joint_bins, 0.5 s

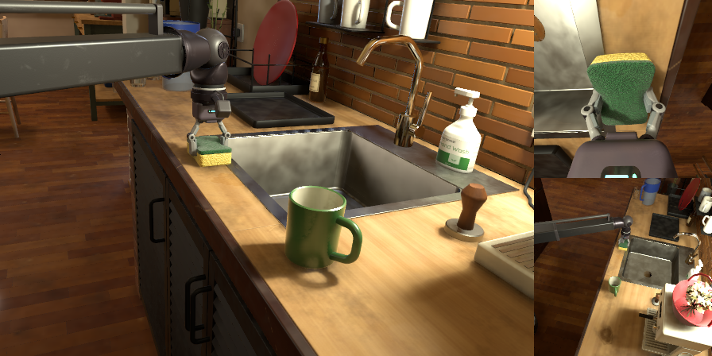R joints -76 302 313 -4 -93 120, 321 1051 16, 6 -6 -100, -70 -72 1, 52. Torso joints 610. Camera 696 305 318, -29 87 -39, 94 35 8

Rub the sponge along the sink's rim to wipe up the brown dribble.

128 128 128 128 128 128 180 146
